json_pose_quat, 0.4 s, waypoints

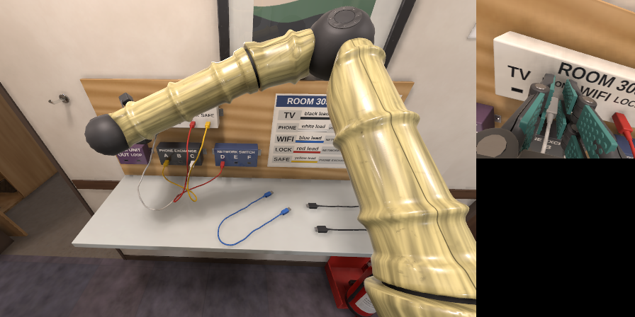R 739 173 312, 94 -18 -28, -19 -98 0, 14. Head -7 36. Camera 137 -11 572, 80 -10 -59, -13 -99 0
{"arm": {"position": [0.739, 0.173, 0.312], "rotation": [0.055, 0.796, -0.075, 0.598], "gripper": 0.014}, "head": [-0.129, 0.631]}

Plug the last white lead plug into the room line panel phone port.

{"arm": {"position": [0.738, 0.172, 0.313], "rotation": [0.057, 0.795, -0.079, 0.599], "gripper": 0.027}}
